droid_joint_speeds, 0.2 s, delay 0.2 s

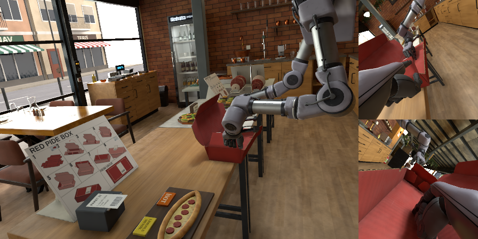R joints 13 -6 60 60 -78 -103, 413 -10 812, 2 45 -89, 3 89 45, 0, tips 21 44 80, 21 50 125, 5 43 74, -11 40 66, -27 37 59. L joints -21 25 111 60 -68 -66, 308 268 877, 3 -7 -100, -40 92 -8, 1, tips 33 -78 94, 31 -148 92, 5 -40 64, -11 -38 59, -27 -36 54. Torso joints 616. Base. Camera -37 1245 1339, 51 -82 -27, -86 -50 -11

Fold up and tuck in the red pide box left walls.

[0.00, 0.00, 0.00, 0.00, 0.00, 0.00, 1.00, 0.000, 0.000, 0.000, 0.000, 0.000, 0.000, 0.000, 0.000, 0.000, 0.000, 0.000, 0.000, 0.000, 0.000, 0.000, -0.05, 0.64, -0.14, 0.61, 0.25, -0.13, 0.99, 0.000, 0.000, 0.000, -0.003, 0.008, 0.010, 0.000, 0.000, 0.000, 0.000, 0.000, 0.000, 0.000, 0.000, 0.000, 0.000, 0.000, 0.000, 0.00]
